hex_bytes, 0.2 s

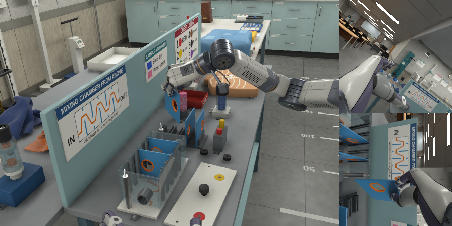R -8 422 1002, -34 73 60, -91 -9 -40, 0, tips 15 40 124, 25 53 125, 7 54 125, -10 42 56, -22 41 51. L -32 307 296, -25 3 97, 92 31 23, 96, tips 15 12 123, 21 -106 124, 4 -106 125, -13 -107 122, -28 -104 102. Base. Camera 674, -2 45 89, 100 4 0

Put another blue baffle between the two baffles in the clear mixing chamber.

8988E872A6AB8056A7FFF800800800800800800800800800800800800800800800800800800800800800000800800800800800800800800800800800800800800800800800800
